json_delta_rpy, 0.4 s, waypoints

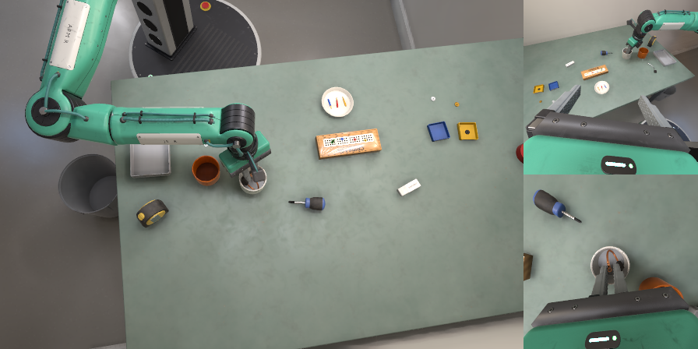R 563 -476 54, 26 -12 -96, -41 -91 0, 12. L 544 13 324, 24 -77 -59, -97 -20 -13, 110. Camera 673 -701 1015, -9 24 -97, 85 52 5

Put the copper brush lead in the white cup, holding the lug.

{"right": {"position": {"x": -21.4, "y": 9.9, "z": 85.7}, "rotation": {"roll": -0.1, "pitch": -0.1, "yaw": 0.0}, "grip": 0.47}, "left": {"position": {"x": -0.1, "y": 0.2, "z": 0.0}, "rotation": {"roll": -0.1, "pitch": -0.1, "yaw": 0.0}}}
